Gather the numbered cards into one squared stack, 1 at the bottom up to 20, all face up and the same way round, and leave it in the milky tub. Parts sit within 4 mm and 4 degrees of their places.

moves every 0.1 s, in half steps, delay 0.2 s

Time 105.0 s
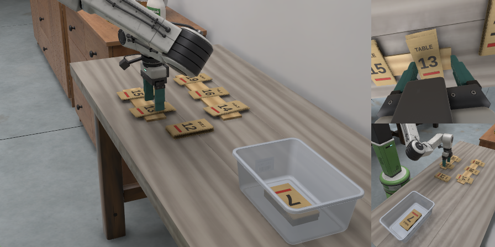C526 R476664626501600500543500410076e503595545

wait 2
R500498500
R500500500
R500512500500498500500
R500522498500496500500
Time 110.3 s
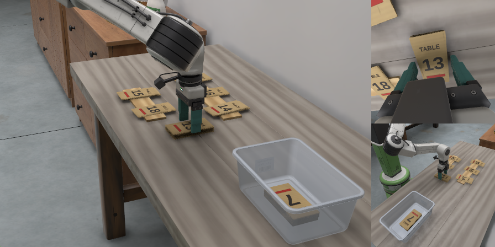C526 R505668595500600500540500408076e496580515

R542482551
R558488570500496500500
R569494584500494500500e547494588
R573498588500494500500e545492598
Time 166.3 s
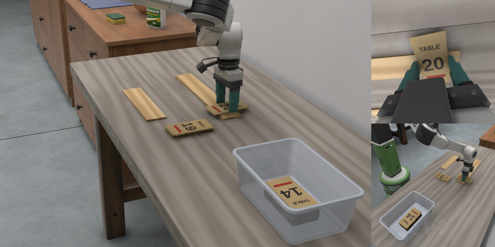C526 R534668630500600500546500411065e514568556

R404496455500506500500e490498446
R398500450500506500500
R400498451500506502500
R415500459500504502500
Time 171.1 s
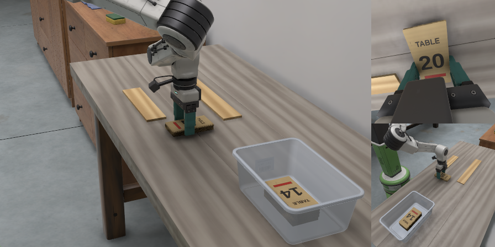C526 R501667593500600500540500408065e501568518

R511412482500526500500
R521414463500534500500
R532426449500536500500e468434451
R540446435500538500500e458444445
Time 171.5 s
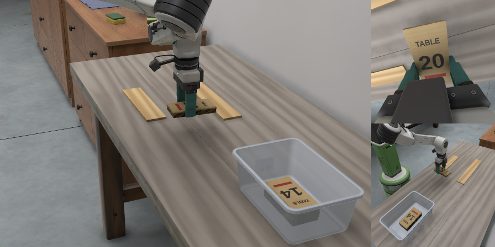C526 R503650589500600500524500403065e498557511

R545464424500538500500e452456446
R549480418500538500500
R553492416500538500500
R553498416500538500500
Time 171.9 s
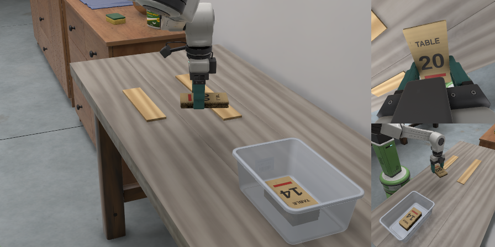C526 R511641576500600500500500400065e491548502

R551500414498536500500e463490469
R551500414498536500500e467486473
R551500414500538500500e469492477
R551498416500538498500e471496479
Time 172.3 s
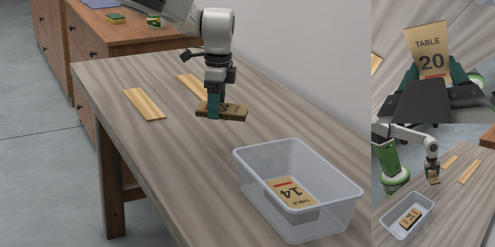C526 R524641556500600500469500405065e480545492

R551498416500538498500e477500485
R551498414498538500500e484504489
R551500414500538500500e492504494
R553498416500536500500
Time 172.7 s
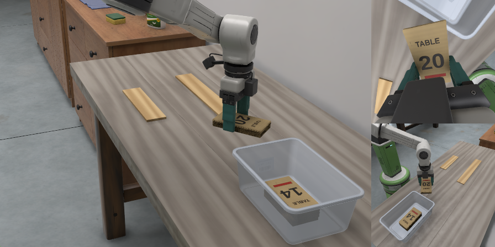C526 R535641538500600500444500417065e475545488

R551500416500536500500
R551500416498538498500
R551500414498538498500e506512504
R551498416500538500500e514510510
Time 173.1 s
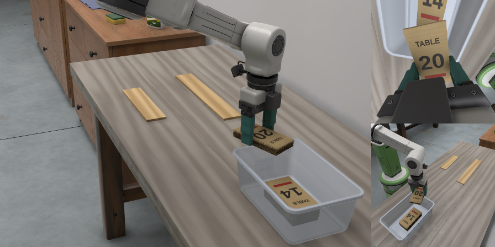C526 R547641520500600500423500436065e475547488

R551498418500536500500e520514513
R545498426498530500500e520516513
R536500439498522498500e518512511
R527500457500512498500
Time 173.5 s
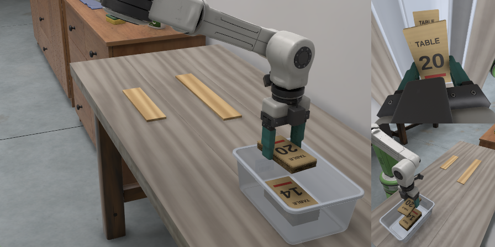C526 R556641504500600500410500456065e477549489

R515500473
R508498490
hold
hold
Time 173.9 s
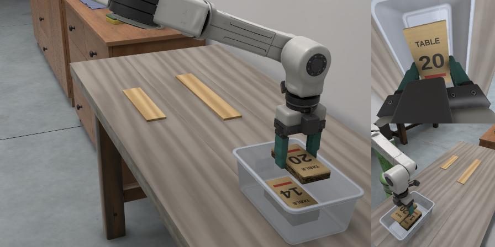C526 R561641496500600500407500463065e480552492

hold
R496514506
R494530514
R493550520
R495560520
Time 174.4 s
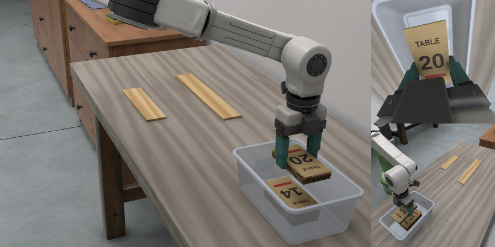C526 R561643497500600500407500463065e481554492

R495562516
R496550508e510526510
R498536504
R498526502
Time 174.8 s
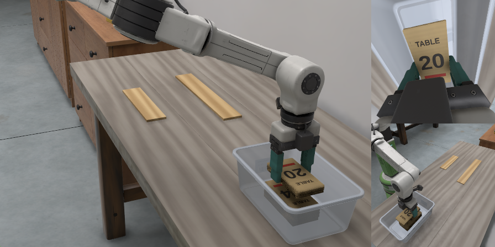C526 R560654501500600500407500463065e481560493

R500518500
R500512500500500500510
hold
R498504500
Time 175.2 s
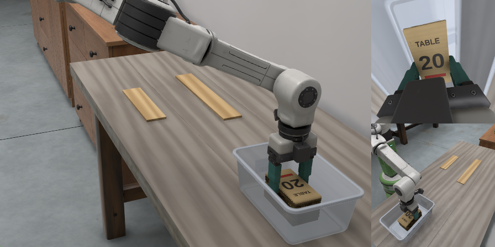C526 R560660501500600500407500463065e483564495

hold
hold
hold
hold
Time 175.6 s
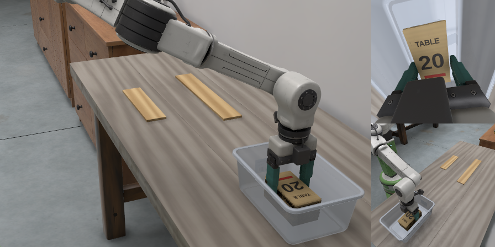C526 R560661501500600500407500463075e483564495

hold
R500486500
R500470500
R500450500
R500432500
R498410500e492440486
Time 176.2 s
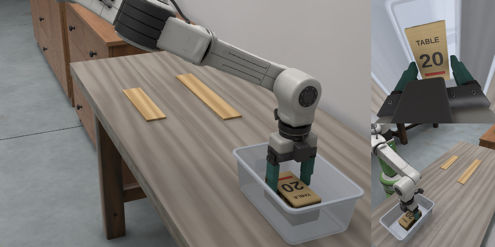C526 R560658501500600500407500463075e482562494

R494400496e485430484
R484410493e477436483
R472432489
R470458487
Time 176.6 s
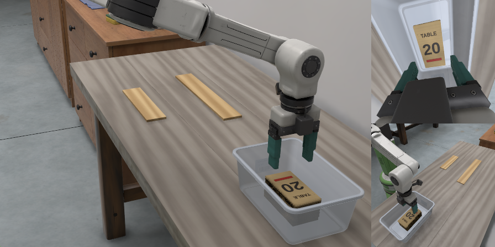C526 R559641501501600500407501463075e479551491

R474480489
R484496495
hold
hold
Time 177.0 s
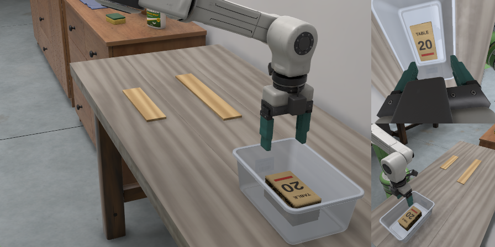C526 R553631498500600500407500463075e472543486

hold
hold
hold
hold
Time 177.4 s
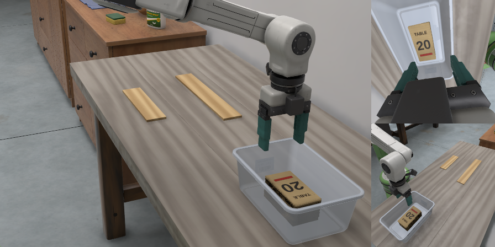C526 R553631498500600500407500463075e472543486

hold
hold
hold
hold
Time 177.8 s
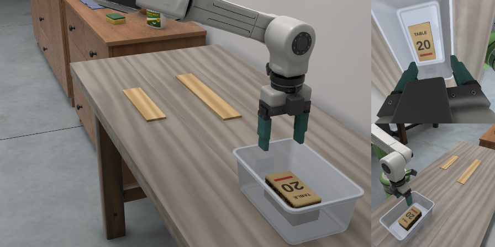C526 R553631498500600500407500463075e472543486

done
